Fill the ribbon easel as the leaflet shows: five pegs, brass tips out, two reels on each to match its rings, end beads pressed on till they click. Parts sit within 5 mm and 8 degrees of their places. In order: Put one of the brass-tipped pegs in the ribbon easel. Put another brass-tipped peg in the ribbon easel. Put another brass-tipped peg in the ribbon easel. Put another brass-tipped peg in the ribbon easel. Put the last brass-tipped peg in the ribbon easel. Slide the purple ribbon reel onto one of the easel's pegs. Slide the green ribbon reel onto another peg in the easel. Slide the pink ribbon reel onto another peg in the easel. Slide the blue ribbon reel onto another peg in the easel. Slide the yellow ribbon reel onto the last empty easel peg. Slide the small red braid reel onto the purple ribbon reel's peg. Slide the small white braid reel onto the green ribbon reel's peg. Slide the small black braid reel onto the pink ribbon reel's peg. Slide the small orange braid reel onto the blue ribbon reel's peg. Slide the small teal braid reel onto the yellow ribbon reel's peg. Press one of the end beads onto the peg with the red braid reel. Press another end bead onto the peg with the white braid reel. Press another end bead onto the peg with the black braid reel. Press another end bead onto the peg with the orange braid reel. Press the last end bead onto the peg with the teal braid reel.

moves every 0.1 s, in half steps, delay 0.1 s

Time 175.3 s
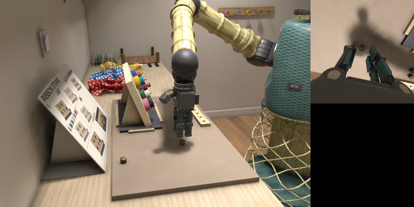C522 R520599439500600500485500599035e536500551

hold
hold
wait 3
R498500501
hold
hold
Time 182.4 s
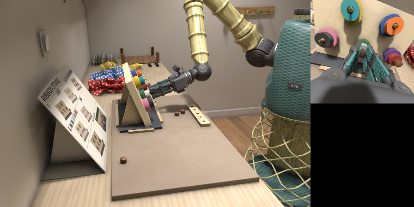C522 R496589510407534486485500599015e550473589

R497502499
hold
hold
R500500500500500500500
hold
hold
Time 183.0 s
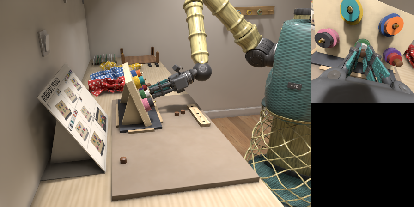C522 R496589510407533486485500599015e550473589

hold
R500500500500500500500
hold
hold
hold
R500500500500500500519
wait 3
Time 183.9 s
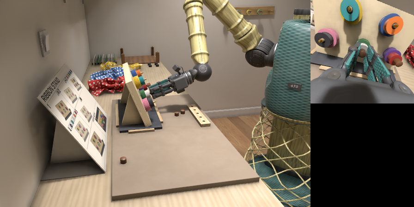C522 R496589511407533486485500599035e550473589

R504496500
R519492500501500497500
R536488497501500495500
R550480478502500487500
R555476451504500479500
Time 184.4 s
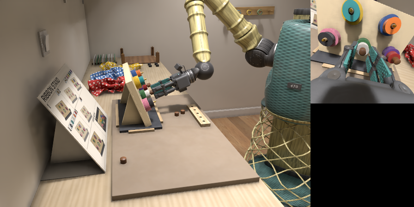C522 R501587510408536486485500599035e553469590

R539480421505500474500
R518488401506500471500
R499494392504500467500
R488496393505500465500
R477496395505500465500e487518454
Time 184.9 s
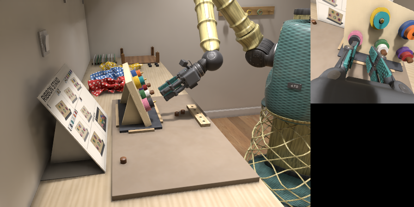C522 R507583487420559489486500599035e559465577

R470500395505498465500e472532456
R462504397504498463500e461544458
R457504400504500463500e455554455
R456506403505500465500e448568452
R452508403505498465500e445578446
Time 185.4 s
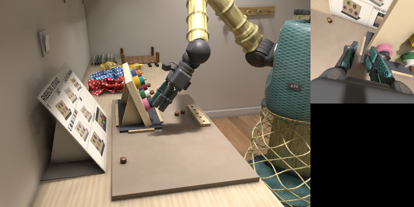C522 R498584459445583492486499599035e549478563

R447512406505498465500e447586438
R446514409504500467500e454590427
R445518412504500467500e465598416
R445520414503500470500e476602408
R447524422503500473500e485602404
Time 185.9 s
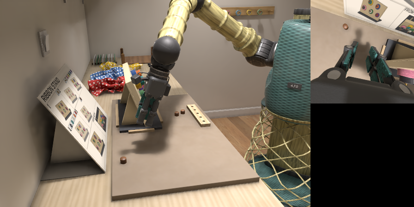C522 R485587433475597497485499599035e538503541

R450526432503500477500e497600404
R456530442502500480500e507598405
R463534452502500485500e512600410
R468536461502500487500
R479536476501500490500
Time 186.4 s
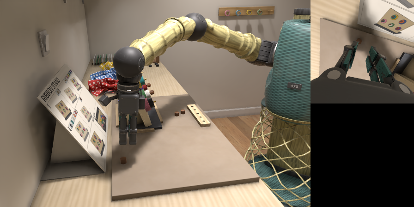C522 R473594417495600499484500599035e540531516

R490530487501500495500
R496516498502500499500
hold
hold
R498500501
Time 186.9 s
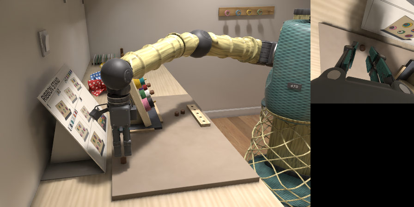C522 R471599414500600500484500599035e542538510

Re496510500
Re491516505
Re488520507
Re488520507
Re489522504
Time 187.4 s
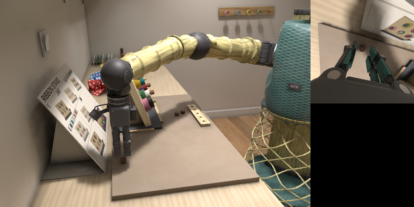C522 R470599414500600500484500599035e541541511

hold
Re492520502
R502500499e490528503
Re492524502
R502500499e494518501
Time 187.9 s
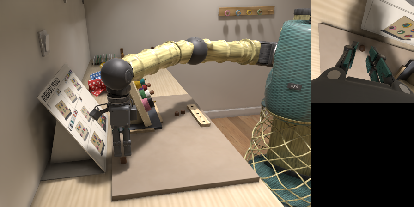C522 R470599414500600500484500599035e539547513

Re496522500
Re496522500
Re496526498
Re498524497
Re500524496
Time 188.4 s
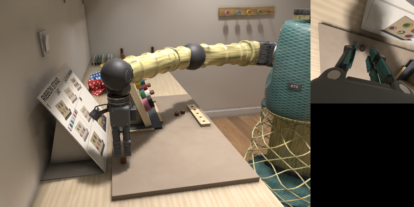C522 R470599414500600500484500599035e538552513

hold
hold
hold
R500516500499502498500
R498532501
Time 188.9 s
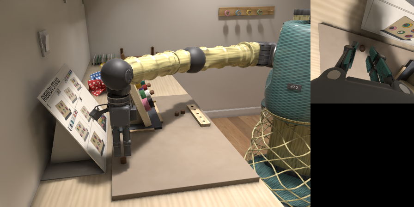C522 R470599414500600500484500599035e538556513

R498538501
R500532500
R503522501
R503514501
R500508500
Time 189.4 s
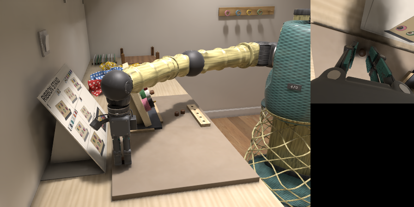C522 R470608414500600500485500599035e536560514

hold
hold
hold
R500498500500500500465
hold
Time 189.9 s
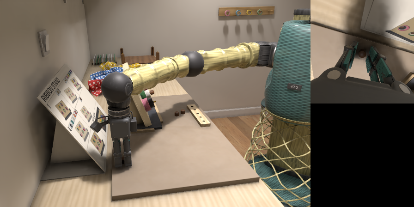C522 R470609414500600500485500599034e537560514

hold
R503500501
R503498501
R502486503501500502500
R504472507500500507500
